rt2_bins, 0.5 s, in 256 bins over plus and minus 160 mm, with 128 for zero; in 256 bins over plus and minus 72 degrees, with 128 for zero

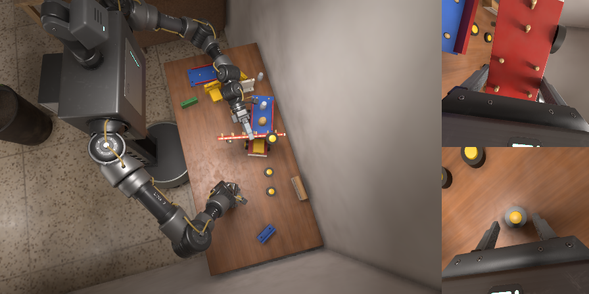R 486 -410 46, 36 -10 -93, -26 -97 0, 70. L 551 -158 261, 31 -89 -33, 0 -34 94, 100. Camera 402 -460 1310, 2 24 -97, 100 -7 0

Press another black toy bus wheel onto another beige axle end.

0 135 126 110 128 127 128 187 128 128 128 128 128 128 47
